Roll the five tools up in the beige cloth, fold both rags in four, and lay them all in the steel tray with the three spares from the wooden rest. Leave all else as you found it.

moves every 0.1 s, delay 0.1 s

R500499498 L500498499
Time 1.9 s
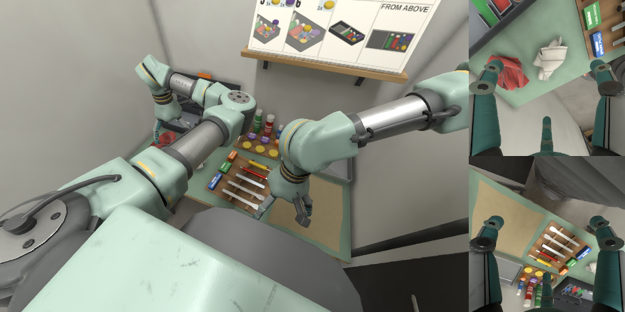C552 R534611296500600500409500542142t500418647i571541647m429541647e595519287 L445617371500600500591500458142t500582647i571459647m429459647e504565333 E524552

E491499
E468498
E436496
E403494
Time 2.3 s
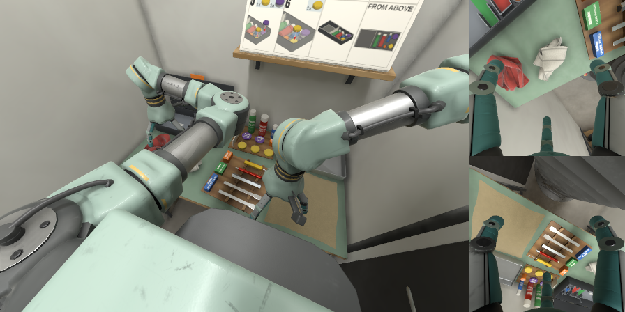C551 R528608298500600500407500538142t500418647i571541647m429541647e589517291 L435614369500600500593500462142t500582647i571459647m429459647e495562334 E520552

L501499498 E376492
E362491
E361491
E374492
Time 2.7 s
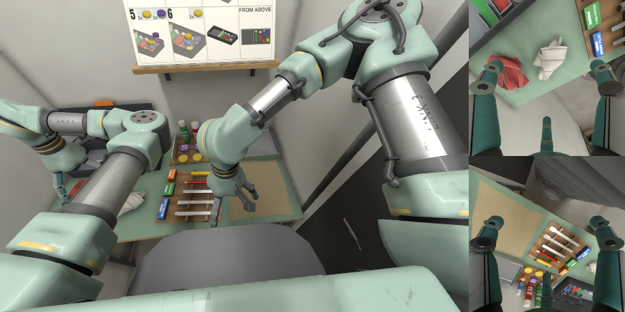C550 R494610304500600500400500492142t500418647i571541647m429541647e551518326 L379615326500600500600500508142t500582647i571459647m429459647e449563322 E491550

E399493
E434496
hold
R501499500
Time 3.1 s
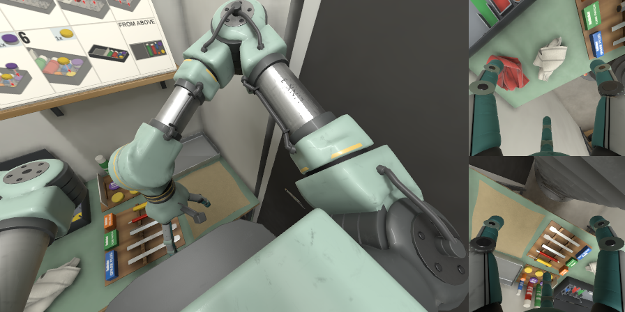C548 R461613293500600500415500447142t500418647i571541647m429541647e502521339 L349618259500600500585500553142t500582647i571459647m429459647e413567288 E467548

hold
hold
hold
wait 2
B501506500
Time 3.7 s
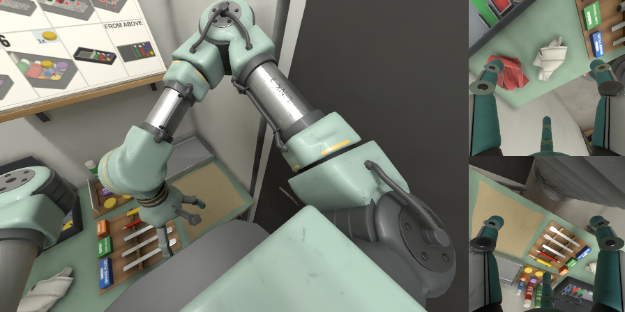C548 R458613291500600500418500443142t500418647i571541647m429541647e497521339 L348618252500600500582500557142t500582647i571459647m429459647e410567283 E465548

B502518500
B502530500
B503535500
B503530500
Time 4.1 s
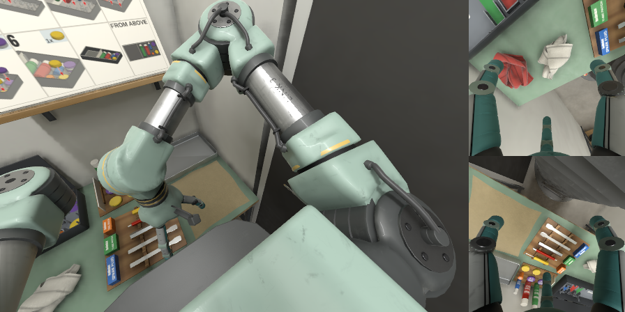C548 R457611288500600500418499442142t500418647i571541647m429541647e496519336 L348616248500600499582501558142t500582647i571459647m429459647e410564280 E465548

B501517500
B502507493
B506508477
B511515458
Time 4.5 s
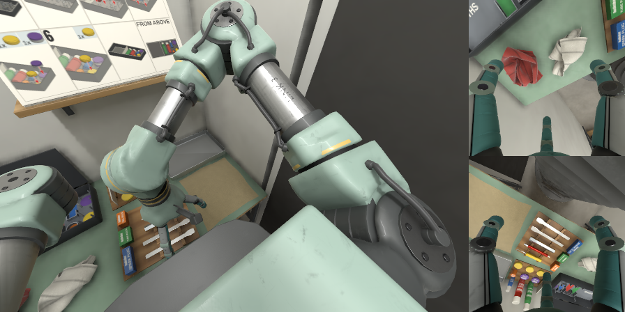C548 R468614293500600500416500445142t500418647i571541647m429541647e508522341 L357619257500600500584500555142t500582647i571459647m429459647e420567288 E465548

B514521445
B517524440
B516525442
B514522451
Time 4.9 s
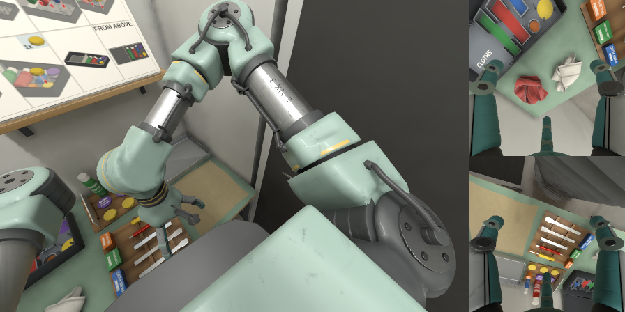C548 R461609291500600500417500445142t500418647i571541647m429541647e500517338 L350614254500600500583500555142t500582647i571459647m429459647e413563282 E465548

B509515465
B505506482
hold
hold
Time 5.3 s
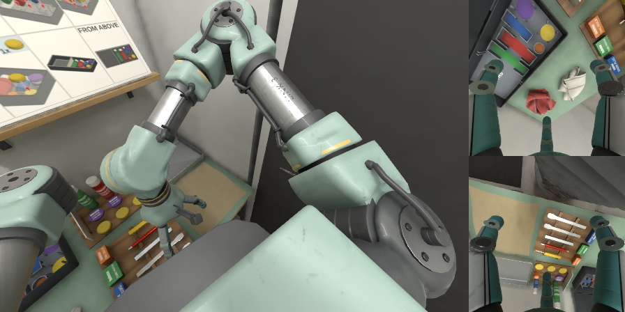C548 R460611291500600500417500444142t500418647i571541647m429541647e501519338 L350617253500600500583500556142t500582647i571459647m429459647e414565284 E465548

hold
hold
hold
hold
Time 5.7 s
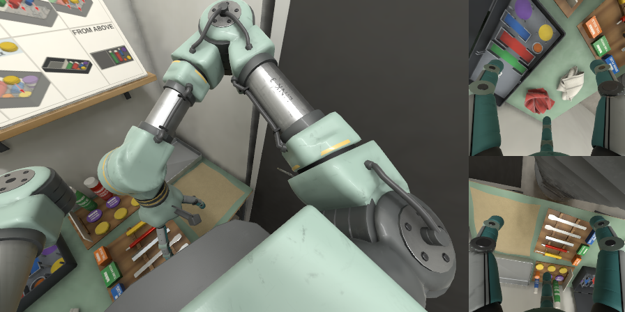C548 R461612291500600500418500442142t500418647i571541647m429541647e499520339 L351618251500600500582500558142t500582647i571459647m429459647e413566283 E465548

hold
hold
E501500
E514503
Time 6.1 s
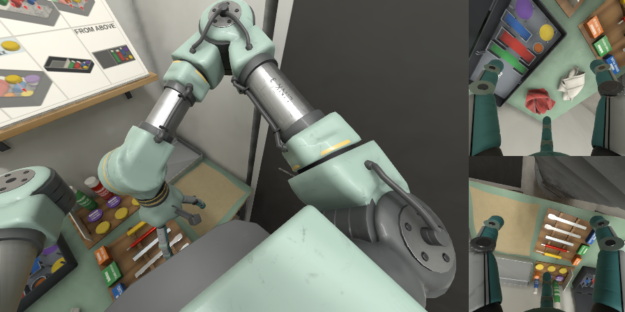C548 R462612291500600500418500442142t500418647i571541647m429541647e500520339 L352618251500600500582500558142t500582647i571459647m429459647e414566283 E465548

E541509
E573517
E595522
E598523
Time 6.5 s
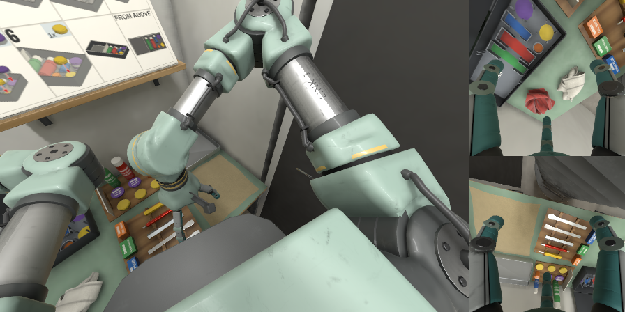C550 R471609296500600500411500454142t500418647i571541647m429541647e516518338 L356615271500600500589500546142t500582647i571459647m429459647e422563294 E476551

E579518
hold
hold
hold
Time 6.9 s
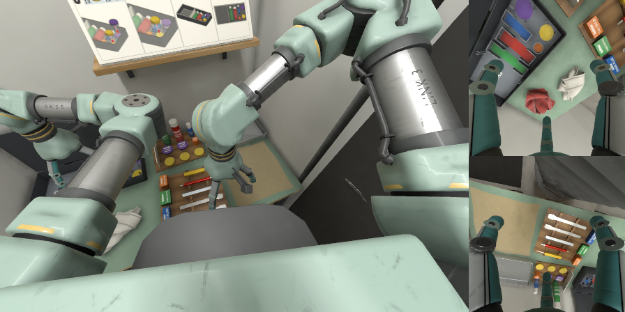C555 R494608306500600500401500489142t500418647i571541647m429541647e551517329 L378614324500600500599500511142t500582647i571459647m429459647e448562322 E494555

hold
hold
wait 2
Le499495501
Le501485502
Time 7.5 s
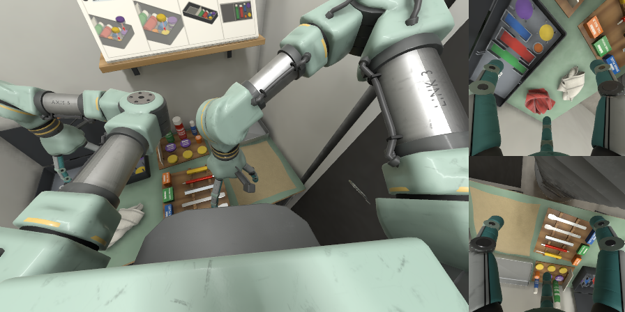C555 R495608306500600500400500491142t500418647i571541647m429541647e553517328 L381614327500600500600500509142t500582647i571459647m429459647e450562323 E495555

Le500474503
Le501468502
Le500466502
Re501502501 L501498499e498462501
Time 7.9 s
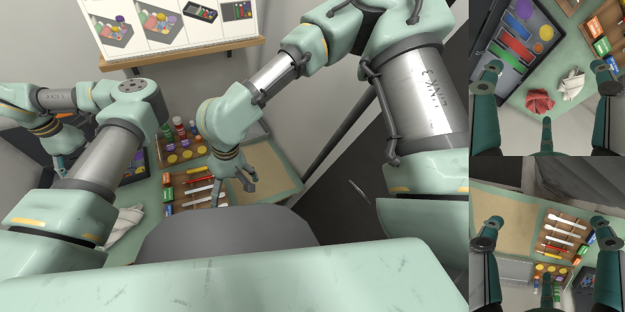C555 R495608306500600500400500491142t500418647i571541647m429541647e553516328 L381614327500600500600500509142t500582647i571459647m429459647e451555324 E495555

Rt500506500i495497500m505497500 L502500499501500500500t500494500i495503500m505503500e496465500
Rt500512500i490494500m510494500 L504501498504498501500t500488500i489506500m511506500e501474499
Ri490494500m510494500 L507502498507496501500t500488500i490506500m510506500e505485499
Rt500509499i491495499m509495499 L509504497510494501500t500491500i491505500m509505500e507495499
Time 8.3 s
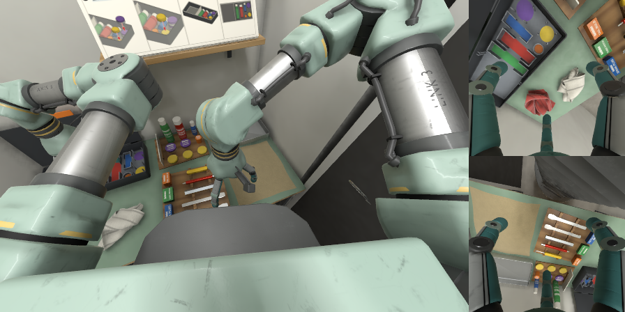C555 R495608306500600500400500491127t500428647i562536647m438536647e553517328 L381615327500600503599500511127t500571647i562464647m438464647e451543324 E495555

Rt500506500i491495500m509495500 L509504498511494501500t500494500i491506500m510505500
Rt500506500i490495500m510495500 L509505498511494501500t500495500i490506500m510506500
Rt500506500i490494500m510494500 L509505498511494501500t500495500i490506500m509506500
Rt500507500i490494500m510494500 L509505497511494501500t500494500i490505500m509506500
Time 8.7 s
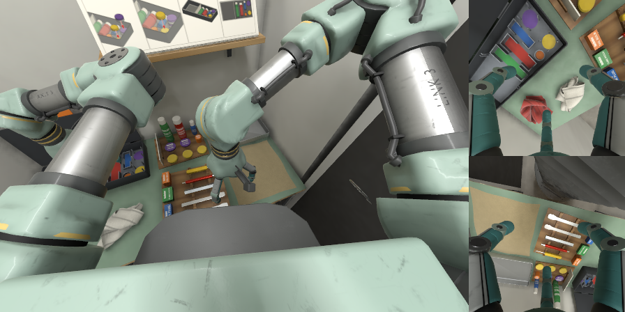C555 R494608303500600500400500491108t500435647i553531647m447531647e552516325 L382616323498599514599499517108t500565647i553470647m448470647e451542320 E495555

Rt500507500i490494500m510494500 L509505497511493501500t500493500i490505500m510506500
Rt500508500i490494500m510494500 L510505497511494501500t500492500i490506500m510505500
Rt500508500i490494500m510494500 L509505498511494501500t500491500i490506500m510506500
Rt500509500i490494500m510494500 L509505498511494501500t500491500i490506500m510506500
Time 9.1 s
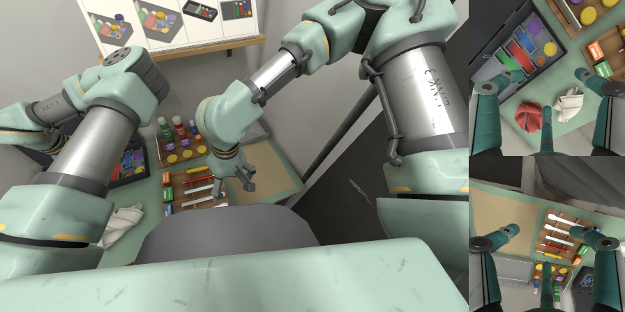C555 R494608303500600500400500491084t500444647i541524647m459524647e552516325 L385618323496596526597498524086t500556647i541476647m458476647e453542320 E495555

R499501500500502500500t500509500i496497500m504497500 L509505498511494501500t500491500i489506500m510506500
R495505503500508500500t500510500i495497500m505497500 L509505498511493501500t500491500i489506500m511506500
R490510505500513500500t500512500 L509505498511493501500t500488500i490506500m510506500
R487513507500517500500t500504499i492496498m508496498 L509505498511494501500t500488500i495503500m505503500
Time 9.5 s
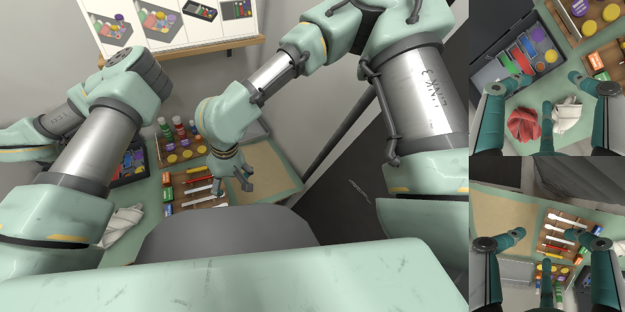C555 R493609303500600500400500495066t500455647i534519647m466519647e551517325 L387620323492592538595496531060t500545647i529483647m470483647e455542320 E495555

R485514508500519500500t500501500i499500500m501500500 L509506497511494501500t500487500i496502500m504502500
R485514509500520500500t500503499i496498499m504498499 L510506497511494501500t500496499i497502499m503501499
R485514509501520500500t500513497i488493496m512493496 L510506497511494501500t500492497i487507495m513507495
R485514509501520500500t500504500i502501500m498501500 L510505498511494501500t500495500i499500500m501500500
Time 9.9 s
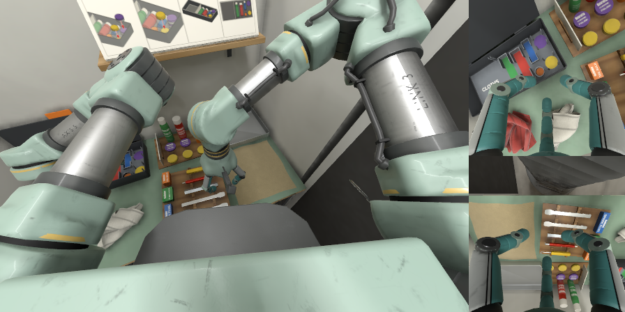C555 R488614306500600499401500516056t500461646i530517646m470517646e546519326 L390622323488587548593493537044t500533647i524486647m476486647e455542320 E495555

R485514508501520500500 L509505498511494501500t500491498i492505497m508505497
R485514508500520501500 L509505498511494501500t500502501i506497502m495497502
R486514508500520500500 L509506498511494501500t500500501
R485514508500520500500 L509506498511494501500
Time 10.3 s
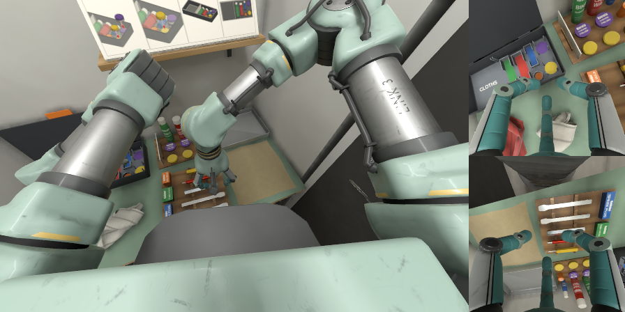C555 R483619310500600500408500538056t500464646i531518646m469518646e540521326 L393624323483580558590489542033t500528646i519489645m480488645e455543320 E495555

R485514509500520500500 L509506498511494501500
R485514509501520500500 L509506497511493501500
R485514508501520501500 L510506497511493501500
R486514508501520501500 L510506498511494501500m499500500
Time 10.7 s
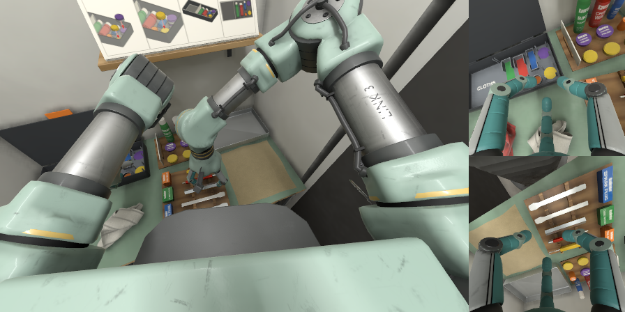C555 R477624313501600500419501558057t500464646i532518646m468518646e534524325 L396627323478572566587484547039t500528647i524486646m477486646e455545320 E495555

R486514508500520501500 L509505498510495501500
R486514509500520500500 L506502498507496501500
R486514509500520500500
R485514509500520500500e487517501
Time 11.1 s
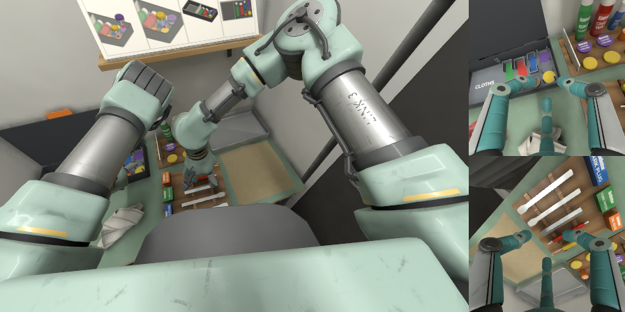C555 R473629316500600500434500575057t500464646i532518646m468518646e529528325 L398628323473565571584481550040t500528647i524486646m476486646e453548320 E495555

R485514508501520500500e489522502
R485514508501520500500e493525503 L501499499
R486515508501520500500e490525501
R485514509500520501500e492526501
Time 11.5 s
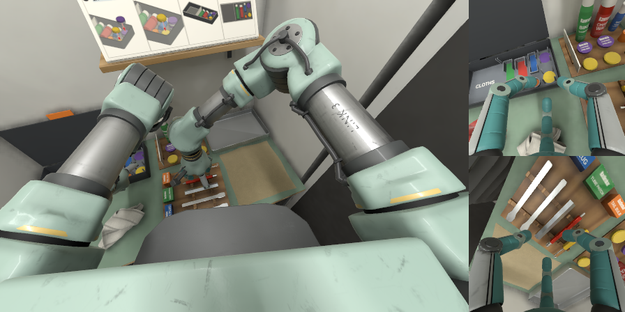C555 R469635323501600500456500590057t500464646i532518646m468518646e525536328 L400629327473565571585480550040t500528647i524486646m476486646e455549324 E495555

R487512508500518501500e494525501
R492508505e497518501
R497504502500506500500e500512501
R500500500501502500500
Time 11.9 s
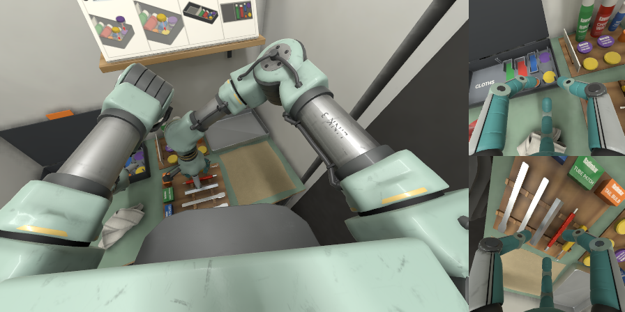C555 R465639325500600500471500596057t500464646i532518646m468518646e524541328 L400629327473565571585480550040t500528647i524486646m476486646e455549324 E495555

hold
hold
hold
hold
L501498499
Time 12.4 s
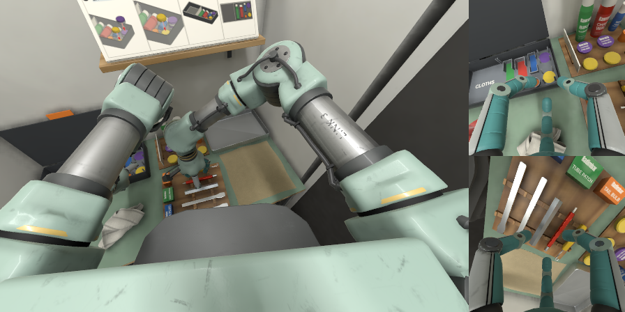C555 R465639325500600500472500596057t500463646i532518646m468518646e524542328 L400629327473565571585480550040t500528647i524486646m476486646e455549324 E495555

R502498498 L502497498
hold
hold
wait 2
R498503507t500504500i496498500m504498500
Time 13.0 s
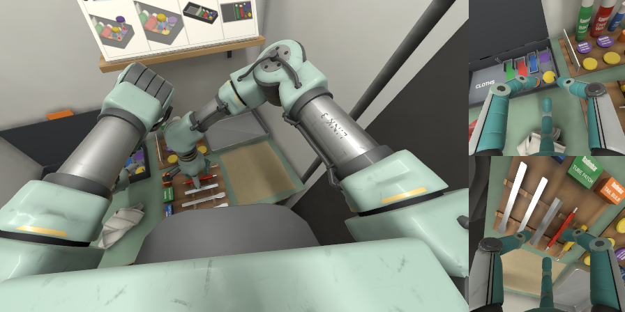C555 R465638325500600500471500596057t500463646i532518646m468518646e524541328 L400628327473565571585480550040t500528647i524486646m476486646e455549324 E495555

R495507516
R492511523t500504500
R492512525t500504500i496498500m504498500
R492512525t500503499i496497499m504497499
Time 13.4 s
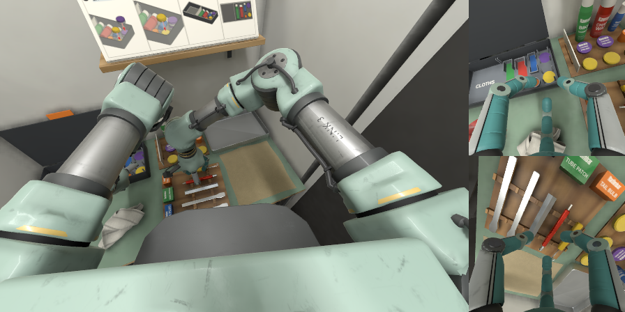C555 R463642331501600500472500596048t500468646i528516646m472516646e523546328 L400628327473565571585480550040t500528647i524486646m476486646e455549324 E495555

R492512526t500512497i485491495m515491495
R492512525t500503499i497498499m503498499e494530497
R493512523t500510497i489494496m511493496e495534497
R494513521t500494502i507504503m493504503e494530495
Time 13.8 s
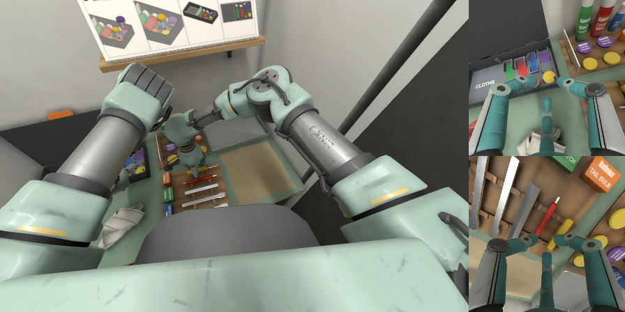C555 R460646339500600500471500596030t500475644i520511644m480511644e521552328 L400628327473565571585480550040t500528647i524486646m476486646e455549324 E495555

R495513518e492526494
R495513515
R496514511
R498514507
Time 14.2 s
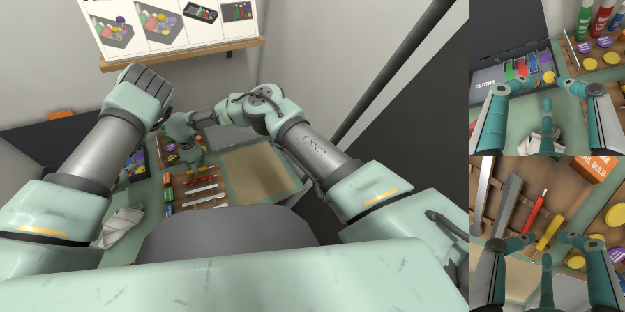C555 R458651345501600500472500596043t500470646i525515646m475514646e518562325 L400628327473565571585480550040t500528647i524486646m476486646e455549324 E495555

R500514505
R500514502
R501514500
R501514499
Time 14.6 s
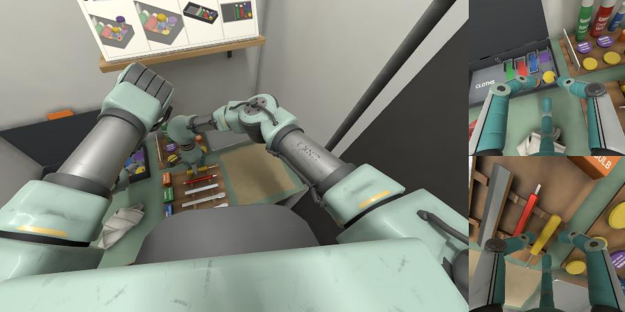C555 R457656347500600500472500596043t500470646i526515646m474515646e517567324 L400628327473565571585480550040t500528647i524486646m476486646e455549324 E495555

R501513499
R501509499
hold
hold
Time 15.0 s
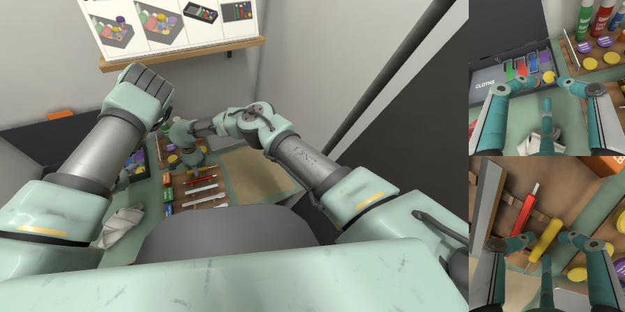C555 R457660347500600500472500596043t500470646i526515646m474515646e516570323 L400628327473565571585480550040t500528647i524486646m476486646e455549324 E495555

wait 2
Rt500504500i496498500m504498500
hold
Rt500504500i496498500m504498500
Rt500504500i496498500m504498500
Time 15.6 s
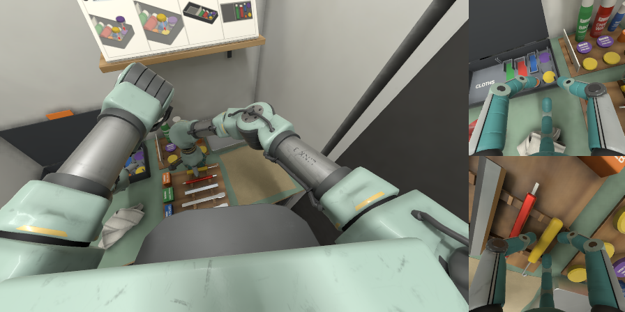C555 R457660347500600500472500596038t500473646i524514647m476514647e516570323 L400628327473565571585480550040t500528647i524486646m476486646e455549324 E495555

Rt500504500i496498500m504498500
Rt500504500i496498500m504498500
Rt500504500i496497500m504498500
Rt500504500i496497500m504497500
